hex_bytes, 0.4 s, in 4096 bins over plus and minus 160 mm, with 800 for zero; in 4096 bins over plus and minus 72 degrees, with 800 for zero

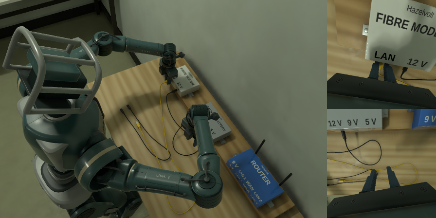R 146 1075 575, -1 100 1, 63 1 -78, 30. L 52 1174 975, 0 100 0, 45 0 -89, 13. Base. Camera 2033, 2 83 56, 100 -3 0

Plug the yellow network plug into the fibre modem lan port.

800800800800800800BAA80080180080B7FB800C077FC801801
